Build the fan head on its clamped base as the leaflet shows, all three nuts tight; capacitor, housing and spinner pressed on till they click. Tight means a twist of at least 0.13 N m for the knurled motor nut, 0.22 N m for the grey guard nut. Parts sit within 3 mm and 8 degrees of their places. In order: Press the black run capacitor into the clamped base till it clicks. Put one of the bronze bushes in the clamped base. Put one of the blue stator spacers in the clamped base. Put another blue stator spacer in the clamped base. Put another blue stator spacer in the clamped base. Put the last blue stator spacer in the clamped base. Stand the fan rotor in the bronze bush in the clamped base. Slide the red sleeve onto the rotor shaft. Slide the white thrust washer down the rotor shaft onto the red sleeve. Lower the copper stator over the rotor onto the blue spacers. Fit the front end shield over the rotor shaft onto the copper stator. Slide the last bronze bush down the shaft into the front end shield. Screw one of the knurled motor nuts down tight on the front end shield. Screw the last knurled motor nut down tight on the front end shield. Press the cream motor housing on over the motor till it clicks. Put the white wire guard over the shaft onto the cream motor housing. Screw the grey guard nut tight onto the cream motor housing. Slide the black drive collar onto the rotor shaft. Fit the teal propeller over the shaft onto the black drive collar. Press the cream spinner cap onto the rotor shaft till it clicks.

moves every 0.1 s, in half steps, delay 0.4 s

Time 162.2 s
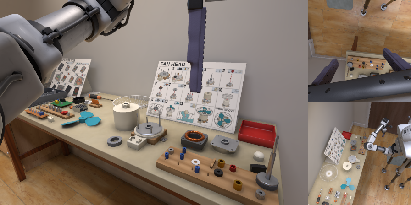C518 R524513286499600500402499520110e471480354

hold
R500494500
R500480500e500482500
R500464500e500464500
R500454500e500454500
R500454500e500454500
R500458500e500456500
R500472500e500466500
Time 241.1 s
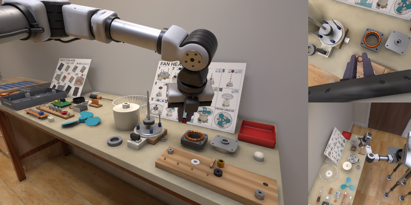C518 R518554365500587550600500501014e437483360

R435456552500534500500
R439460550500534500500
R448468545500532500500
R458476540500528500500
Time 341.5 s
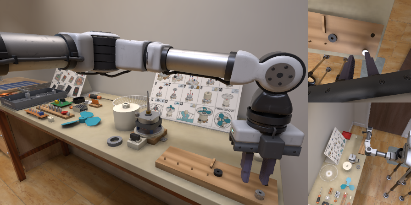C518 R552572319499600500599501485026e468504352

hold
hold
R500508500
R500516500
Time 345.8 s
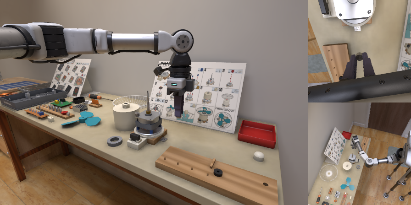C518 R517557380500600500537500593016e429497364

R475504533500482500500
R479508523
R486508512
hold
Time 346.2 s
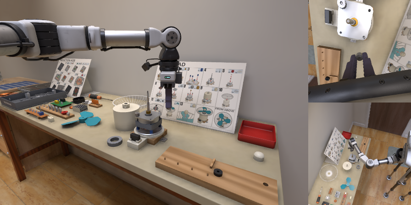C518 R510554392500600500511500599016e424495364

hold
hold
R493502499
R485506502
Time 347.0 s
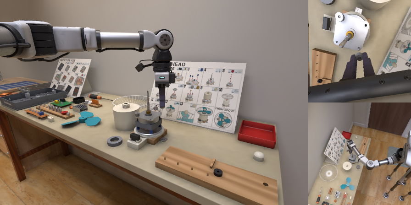C518 R504556397500600500503500600016e421496364

R500512500
R500510500
R500506500
hold
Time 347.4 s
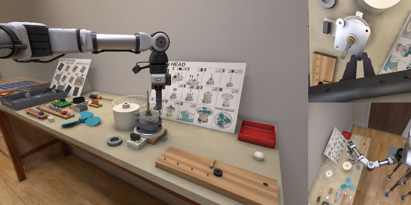C518 R502557397500600500504500600016e418496364

hold
hold
R497506499
R497512499
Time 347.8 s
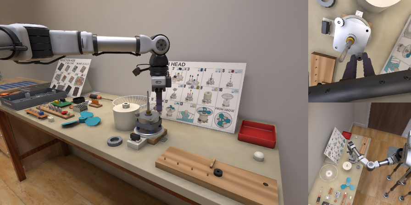C518 R502559397500600500504500600016e418497364

R498512501
hold
hold
R497504499501544502500e497508499
R497504499501590502500
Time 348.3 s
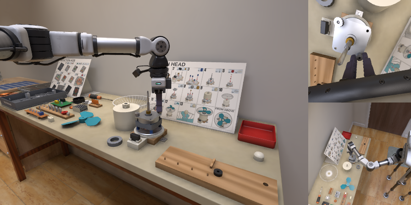C518 R502561397500600500504500600016e418498364

R497504499499610503500
R497504499499612503500
R497504499501614502500
R497504499501614502500
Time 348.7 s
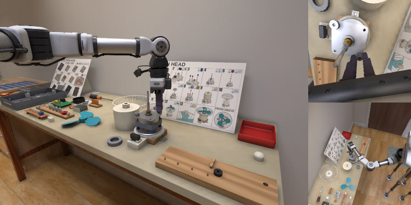C518 R502561397500600500525500597016e418499364

R497504499499612503500
R497504499499612503500
R497504499499614503500
R497504499499614503500
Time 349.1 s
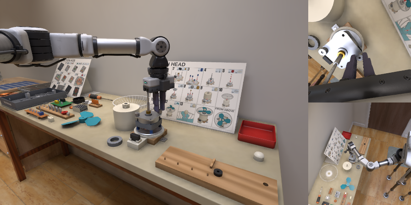C518 R502561397500600500588499548016e418499364

R497504499501612502500
R497504499501612502500
R497504499499614503500
R496504500499614503500
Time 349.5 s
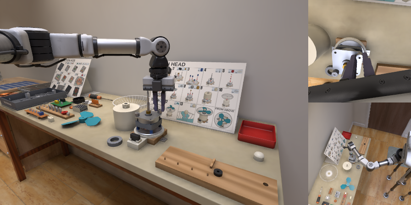C518 R502561397500600500595500469016e418500364

R497504499501612502500
R497504499501612502500
R497504499501614502500
R496504500501614502500
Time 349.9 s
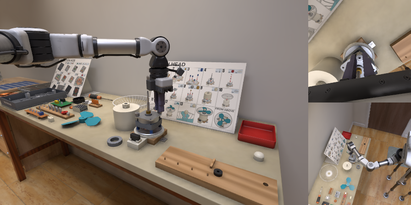C518 R502561397501600500542500409016e418500364

R496504500501612502500
R496504500501612502500
R497504499501614502500
R497504499501614502500
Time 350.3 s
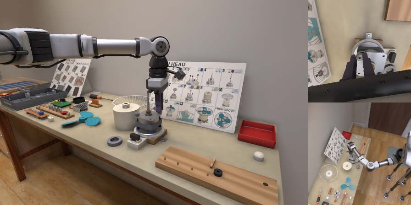C518 R502561397501600500462500408016e418500364

R496504500501612502500
R497502502501612502500
R497502502502612503500
R498502501502612503500
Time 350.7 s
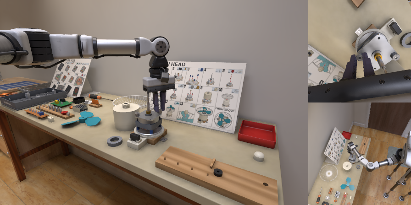C518 R502561397501600500406501465016e418500364

R498502501501614502500
R498502501501606502510
R498500501501566502500
R498500501501518502500
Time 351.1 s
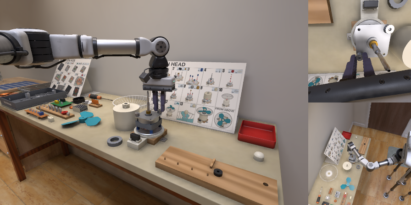C518 R502561397501600500410501545016e418500364

R498498501500460500500e501506502
R500498500500418500500
R500500500500398500500
R499504498500394500500
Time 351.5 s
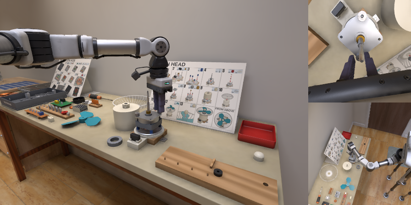C518 R502561397500600500452500588026e418500364

R500500500500394500500
R500498500500394500500
R502498499500394500500
R502500499502394499500
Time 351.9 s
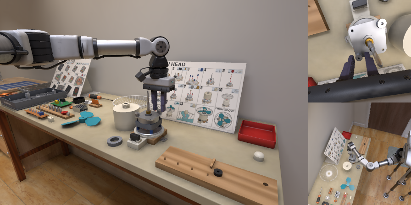C518 R502561397500600500411500546026e418501364

R500500500501394497500
R500500500499394498500
R500500500499394498500
R500500500500394500500
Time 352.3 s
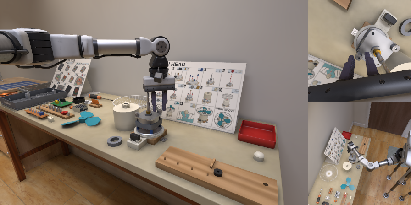C518 R502561397499600500405499470026e418500364

R500500500500394500500
R500500500500394500500e500508500
R500500500500394500500
R500500500499394498500
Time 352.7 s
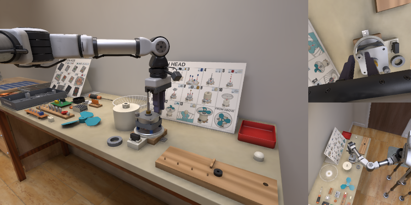C518 R502561397500600500454500411026e418500364

R500500500502394499500
R500500500500394500500
R500500500500394500500
R500500500500394500500
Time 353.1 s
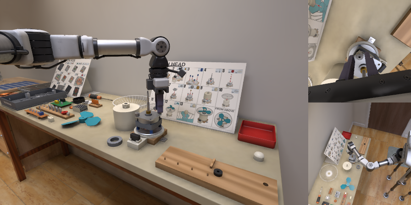C518 R502561397500600500530500404026e418501364

R500500500502396499500
R500500500501396497500
R500500500499394498500
R500500500500394500500
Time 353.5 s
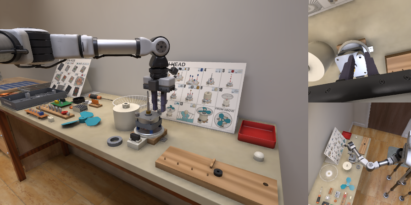C518 R502561397500600500588500453026e418500364

R500500500500394500500
R500500500500394500500
R500500500499394498500
R500500500500394500500
